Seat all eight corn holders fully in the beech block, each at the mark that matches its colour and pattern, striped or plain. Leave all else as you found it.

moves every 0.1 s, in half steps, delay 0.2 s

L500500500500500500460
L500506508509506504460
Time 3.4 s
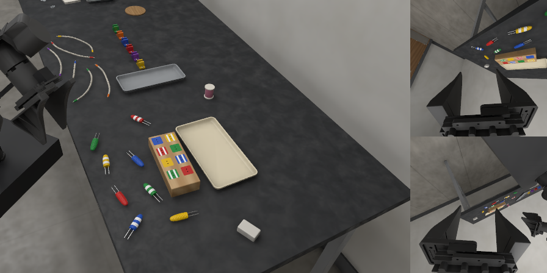C543 R387661303546567559473447581075 L429649395556576466521527594075

L502514520524514509468
L504522536541526511500
L509528549556536514500
L509538561563542519500
L510546565566548522500
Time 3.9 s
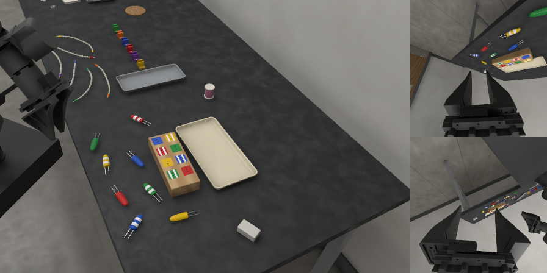C543 R387661303546567559473447581075 L428654401545586477533508594032

L511548567567552524500
L512546565565554527500
L509550561562554532500
L507552560559556536500
L508552558555558537500
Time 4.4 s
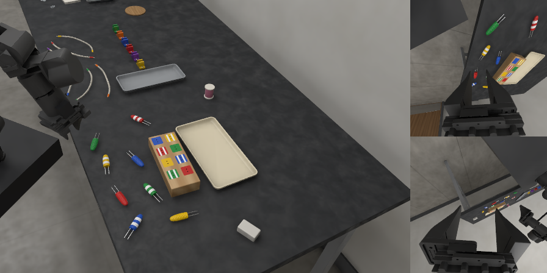C543 R387661303546567559473447581075 L430663415525597508566477572032

L512552557552558540500
L514554554550558540500
L514556554548556543500
L509554549541550540500
L505550544534540536500
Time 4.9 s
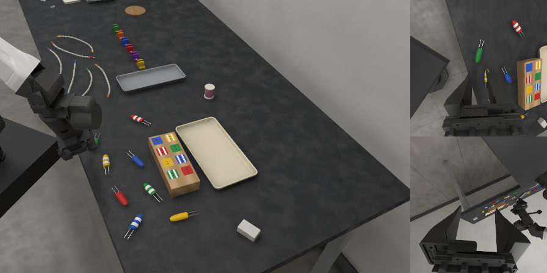C543 R387661303546567559473447581075 L433674428506591542596483524032

L503542532524530525500
L503530522516518517500
L501518514510510508500
L498510509
hold
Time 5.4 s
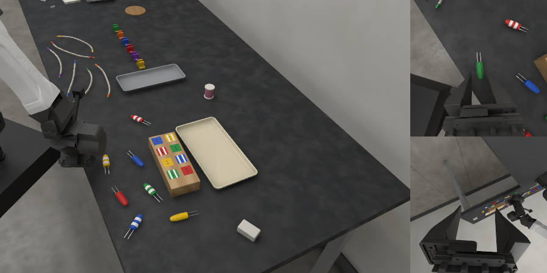C543 R387661303546567559473447581075 L434683435500581559600502497032

hold
L497504505
L497516507502498502500
L498528509504496499500
L498534509
L498530509505496497500
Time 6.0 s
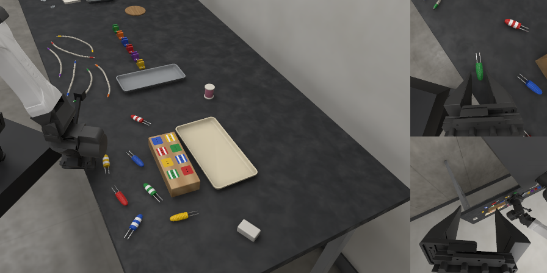C543 R387661303546567559473447581075 L435686436500580560600502497032

L499522506
L499514506
hold
hold
hold
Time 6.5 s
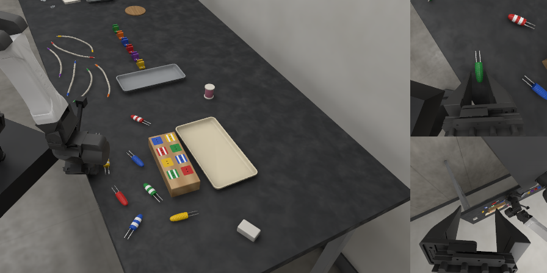C543 R387661303546567559473447581075 L435691437501579561600501498032

L495502505502498502494
hold
L495502505502498502494
hold
L497502505502498500494
hold
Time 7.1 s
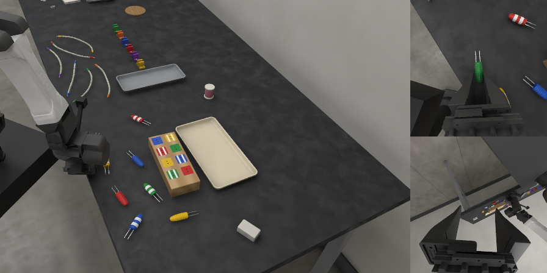C543 R387661303546567559473447581075 L435691437500579561600501498020

L497500505502498500494
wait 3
L507482503498494492500
L520462498496488482500
L538448494494478471500
L549446491491468459500
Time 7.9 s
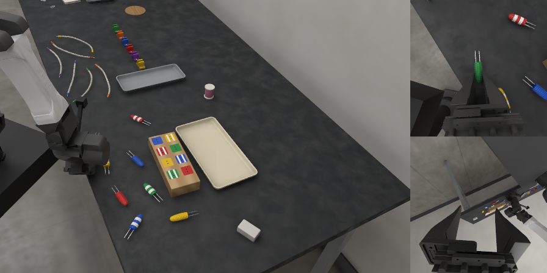C543 R387661303546567559473447581075 L435691437501579561600500499017

L558452492487458448500
L561460491483450440500
L568472491481446439500
L572482491479444439500
L576484490477444440500
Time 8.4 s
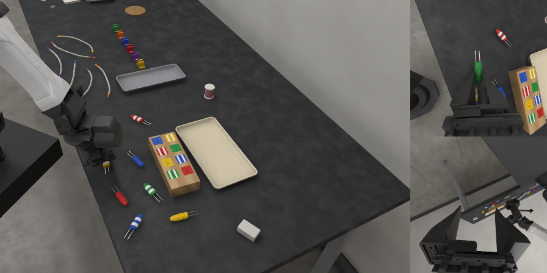C543 R387661303546567559473447581075 L447680435514582556589465530017

L575484488474444438500
L577482489472444437500
L578482491469444435500
L580484491468446435500
L580484491466448436500
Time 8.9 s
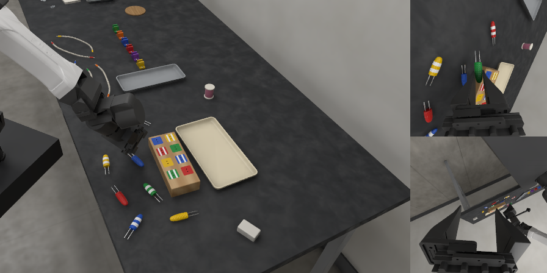C543 R387661303546567559473447581075 L462675432529581551547442566017

L584486490464448436500
L586486492462450437500
L586486492462452437500
L582490492460454439500
L569502495464460448500
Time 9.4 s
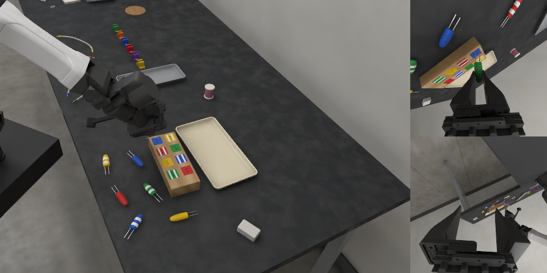C543 R387661303546567559473447581075 L481671430550573546480458589017

L551514499469468460500
L533520503480478472500
L518524506486488483500
L506528507
L497528507
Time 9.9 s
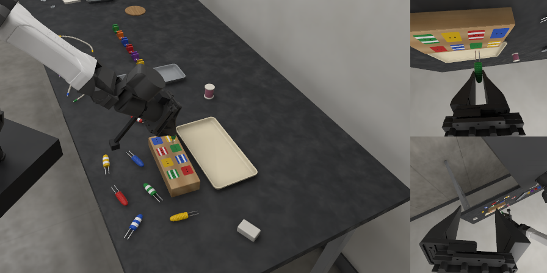C543 R387661303546567559473447581075 L493671429562564545449489586017

hold
hold
L498514502
hold
L498512502
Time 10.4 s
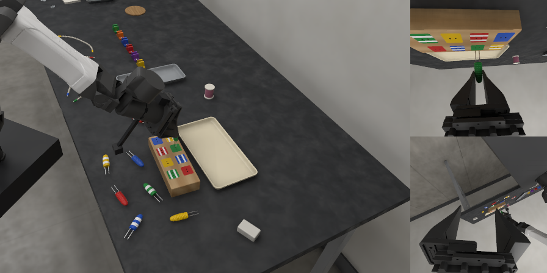C543 R387661303546567559473447581075 L494674430563563544448493585017

L501508504500498500500
L505506505502498500500
L505504505
hold
L505502505502498498500
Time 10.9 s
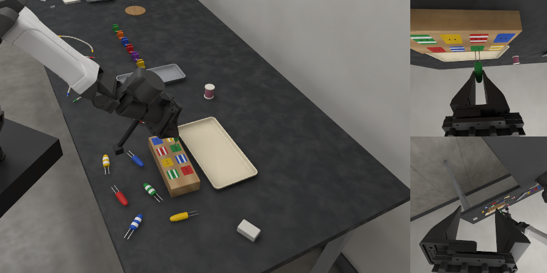C543 R387661303546567559473447581075 L494674430563563545447493585017

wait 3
L498510500500500502500
L496512501499500504500
L495516503499500506500
L496518499
L498522500
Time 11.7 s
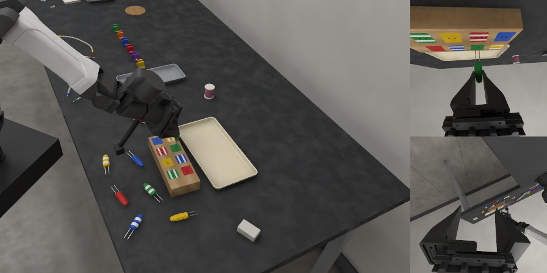C543 R387661303546567559473447581075 L495674430564563545447493585017

L498524502499500504500
L498526498499500506500
L493526497500500508500
L490522500500500508500
L488520501500500508500
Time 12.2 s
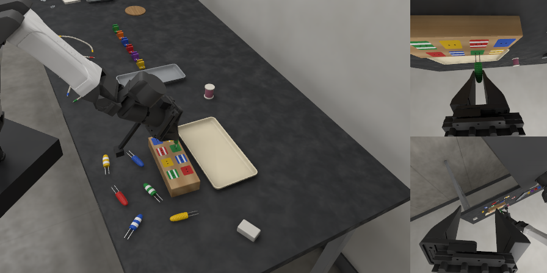C543 R387661303546567559473447581075 L495677430562564545447492585017

L487518499
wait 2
L491526496501500504500
L492534493502498498500
L491542496502498498500
L491540496
L491534496500500502500
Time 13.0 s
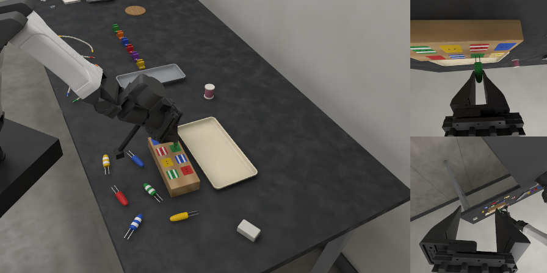C543 R387661303546567559473447581075 L494679430563564545447492585017

L491528496
hold
hold
L495508497500500502515
L502496500500500498500
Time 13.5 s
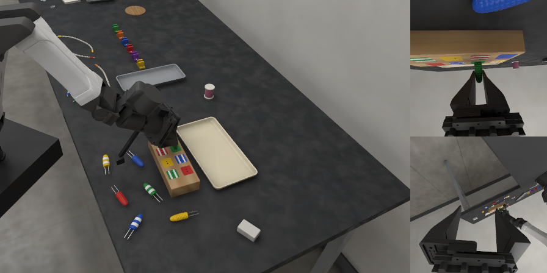C543 R387661303546567559473447581075 L494683430564562546447493584017

L504492499
hold
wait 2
L499470494
L490452490494498499500
L472442492482492504500
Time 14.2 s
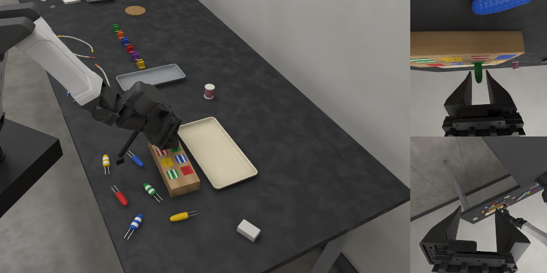C543 R387661303546567559473447581075 L494683430564562546447493584032

L456446493470486511500
L439462491455476520500
L426478489443468529500
L417500485434460537500
L415516484429456540500
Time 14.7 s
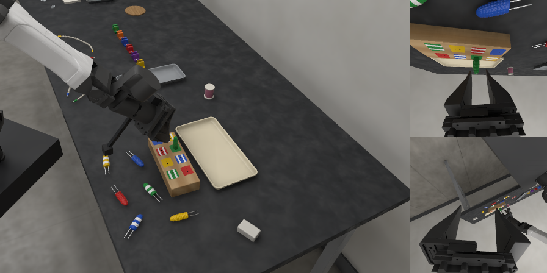C543 R387661303546567559473447581075 L485676428554575538440502580032

L420518482428452538500
L425516484432448537500
L424516482432444537500
L424516480434442537500
L432514478436440534500
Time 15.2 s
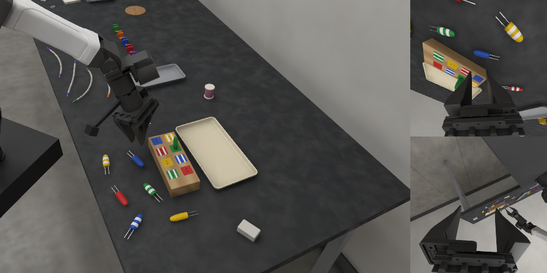C543 R387661303546567559473447581075 L466678423520598501413517547032

L436514479438440534500
L438518479440442534500
L445522483446448532500
L461528488460460523500
L476532493472472514500
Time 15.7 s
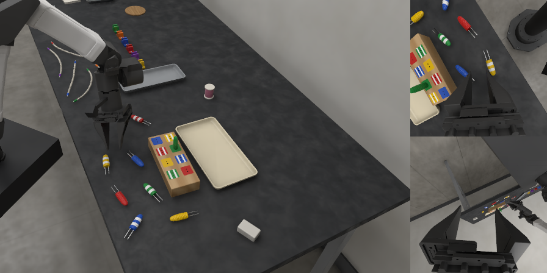C543 R387661303546567559473447581075 L451681419506590458400504496032

L485528495
L491524498491492506500
L496516499
hold
hold
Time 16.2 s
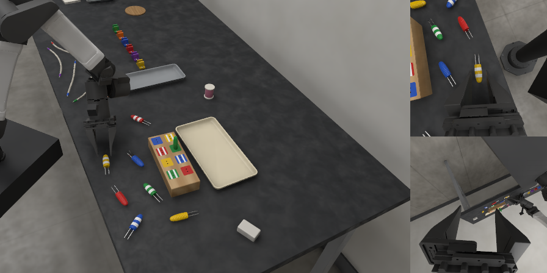C543 R387661303546567559473447581075 L446686417507581442403492476032

hold
L500512498
L500520500
L500522500
L500520498497496503500
L500514498
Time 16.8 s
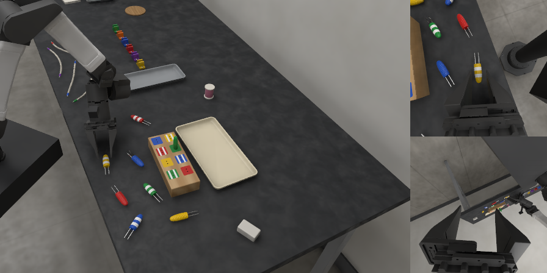C543 R387661303546567559473447581075 L446689418507581442403491476032

L498512498
L498508498
hold
hold
L500504498498496500494
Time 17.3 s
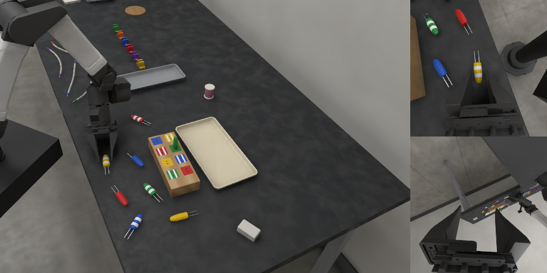C543 R387661303546567559473447581075 L446691418506581442403490476032

hold
L498504498498496500494
hold
L500502500498498500494
hold
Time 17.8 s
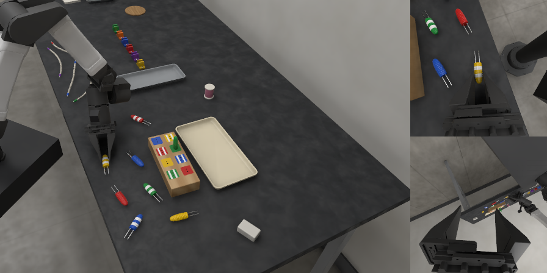C543 R387661303546567559473447581075 L446691418507581442404490475020

L500502500498498502494
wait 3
L507482503505506495500
L516462507514514489500
L528446516526526478500
L542442522538538469500
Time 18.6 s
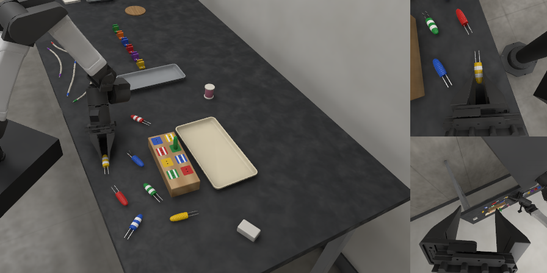C543 R387661303546567559473447581075 L447691417506581442403491476017

L555448529548548459500
L567454535556556455500
L571458536560558454500
L571458536562558456500
L566460533562556458500
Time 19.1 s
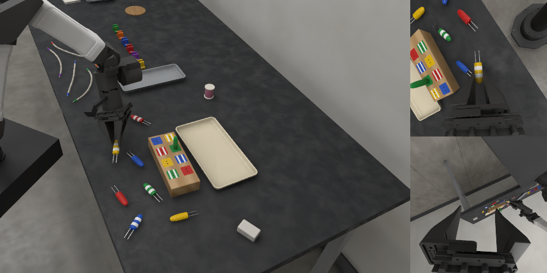C543 R387661303546567559473447581075 L455681423512593466402516508017

L566462533564556457500
L573462535566554457500
L576464537567552459500
L577466536569548460500
L577472532570544462500
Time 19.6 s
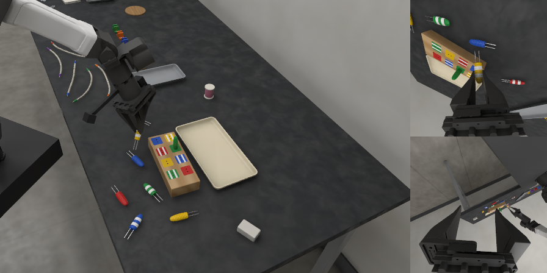C543 R387661303546567559473447581075 L470675431535594504425526561017

L569490526563536468500
L558508520552528476500
L543518509537520484500
L529526502524512489500
L513530495
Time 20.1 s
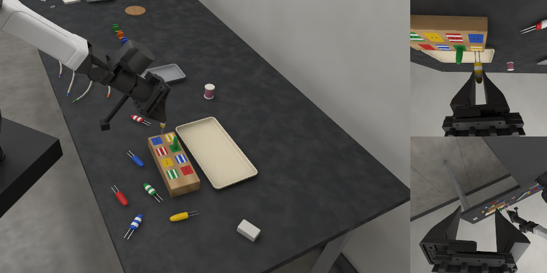C543 R387661303546567559473447581075 L486671439563571531455502589017

L503528493
L499520494
hold
hold
L498514498
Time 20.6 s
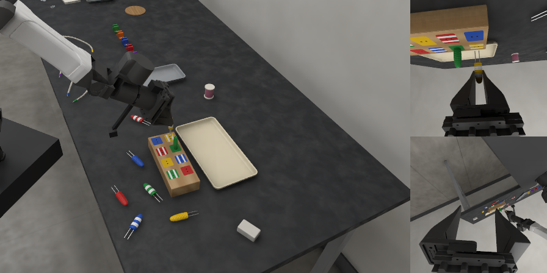C543 R387661303546567559473447581075 L491674439569564534459495591017

L498516500499500504500
L498518500
L500518498
L500520498501500504500
L498522498499500504500
L496526499499500506500
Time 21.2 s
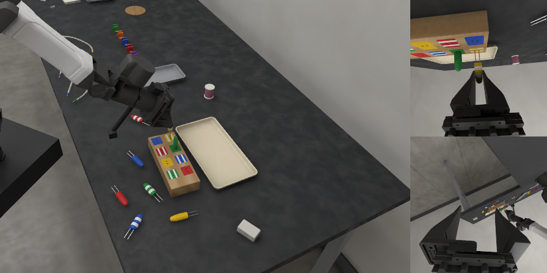C543 R387661303546567559473447581075 L490676439568565534459495591017

L493526497500500508500
L489524496498500509500
L487520497498500509500
L487518495
hold
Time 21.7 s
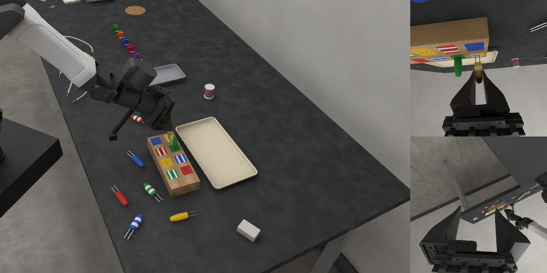C543 R387661303546567559473447581075 L490679439567566534459494591017

L487518497
hold
L489520494
L491526496500500502500
L491532498502500498500
L491538498
L493536497500500500500
L493532495
L491526496
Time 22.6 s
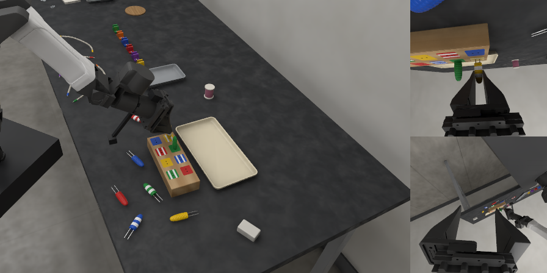C543 R387661303546567559473447581075 L490682439568565534459495591017

hold
hold
L498508498500500502515
L504494501500500498500
L504492501
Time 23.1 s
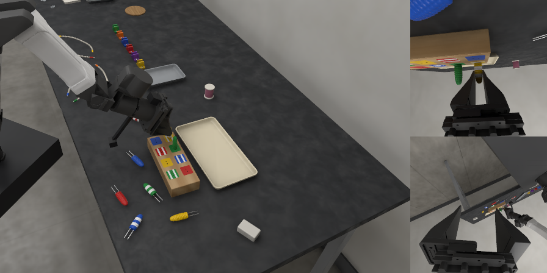C543 R387661303546567559473447581075 L490683439569563535459495591017

L506492499502500498500
hold
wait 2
L498474492498500498500
L489456480494500499500
L485442458482500502500
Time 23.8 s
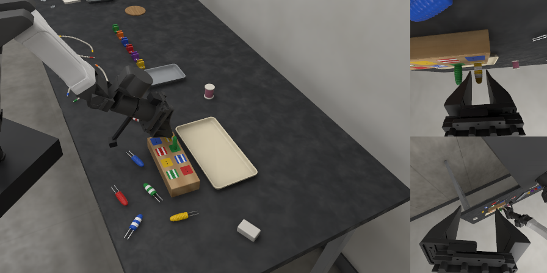C543 R387661303546567559473447581075 L490683439569563535459495591032

L488440435468500505500
L482466408451496519500
L475494387439492532500
L471504377433486539500
L474506373434482545500
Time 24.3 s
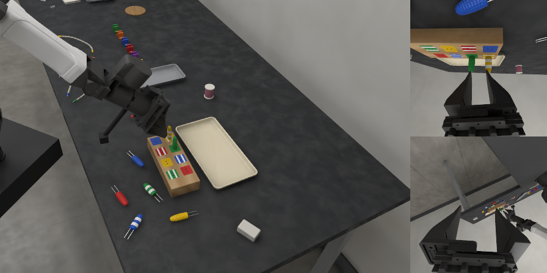C543 R387661303546567559473447581075 L485676426561577519457513589032

L475508376437476550500
L473514375442472555500
L473516377447468559500
L476518380454468561500
L480522390462468559500
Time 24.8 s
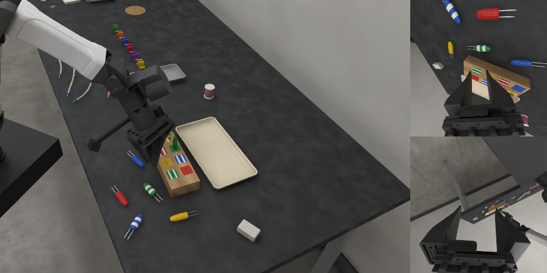C543 R387661303546567559473447581075 L479677400532594485435533569032

L482528399469470556500
L487536421479476545500
L492540444486482532500
L493538469492490518500
L494534483
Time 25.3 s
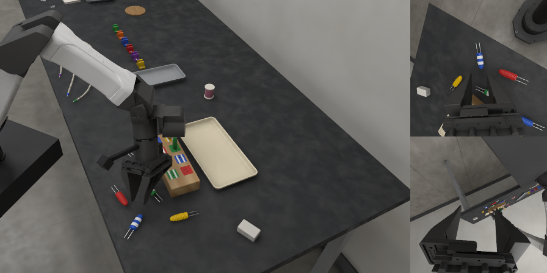C543 R387661303546567559473447581075 L474683376495592460409513541032

L496526491
hold
hold
hold
L492520493499502504500
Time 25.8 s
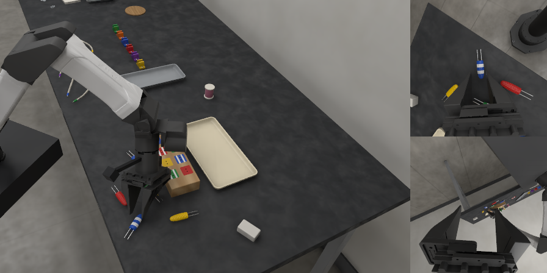C543 R387661303546567559473447581075 L474687374493591458408510538032

L490530494
L490532494497504505500
L492530493
L494524493
L496518493
hold
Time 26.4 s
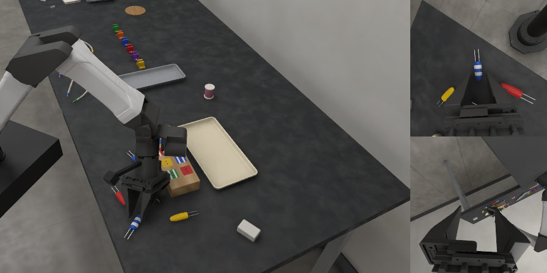C543 R387661303546567559473447581075 L473692374491590458408509539032

hold
hold
L492510493498502502494
hold
L490512494498502502494
hold
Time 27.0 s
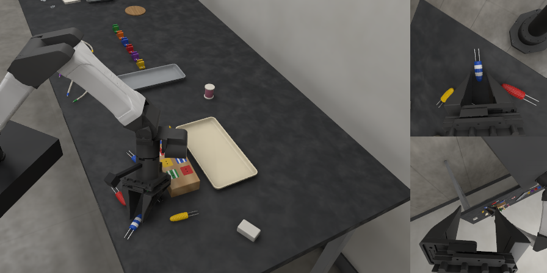C543 R387661303546567559473447581075 L474692373492590458408510539026

L492510493498502502494
hold
L493508495498502502494
hold
L493510497500502502494
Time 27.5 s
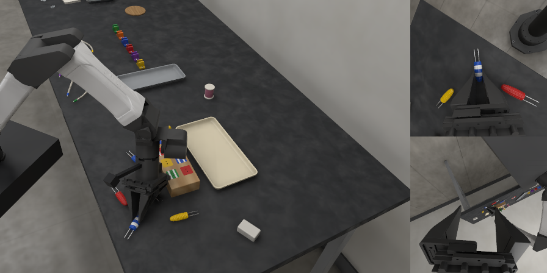C543 R387661303546567559473447581075 L474692373492590457408510539016

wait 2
L504482507503504493500
L514458519505506485500
L521444530512514471500
L528440543517522457500
L533442558525530445500
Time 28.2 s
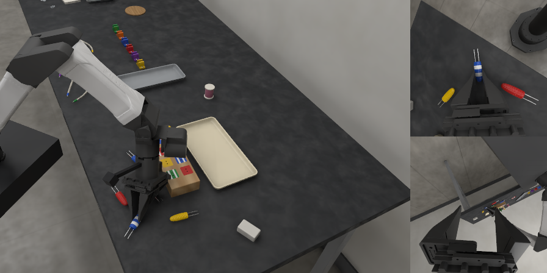C543 R387661303546567559473447581075 L474690375494591459410513541015

L535448568530534438500
L537456574537536437500
L535460574542536438500
L535462576548534440500
L535460578551530442500
